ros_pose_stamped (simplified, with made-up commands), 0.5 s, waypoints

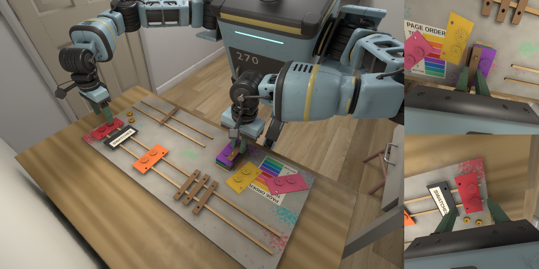R 595 -357 79, 0 0 -100, -1 -100 0, 69. L 435 110 74, 1 1 -100, -1 -100 -1, 16. Base. Camera 833 277 561, -55 -43 -72, -60 80 -2
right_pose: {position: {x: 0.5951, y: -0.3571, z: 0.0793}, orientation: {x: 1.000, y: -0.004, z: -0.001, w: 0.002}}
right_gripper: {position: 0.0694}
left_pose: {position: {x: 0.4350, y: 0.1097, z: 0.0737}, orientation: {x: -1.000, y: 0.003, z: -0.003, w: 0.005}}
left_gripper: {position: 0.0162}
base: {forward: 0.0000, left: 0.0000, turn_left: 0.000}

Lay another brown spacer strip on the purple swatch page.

right_pose: {position: {x: 0.6069, y: -0.3557, z: 0.0415}, orientation: {x: 1.000, y: -0.004, z: -0.001, w: 0.002}}
left_pose: {position: {x: 0.4356, y: 0.1100, z: 0.0552}, orientation: {x: -1.000, y: 0.003, z: -0.003, w: 0.005}}
left_gripper: {position: 0.0111}
base: {forward: 0.0000, left: 0.0001, turn_left: 0.000}
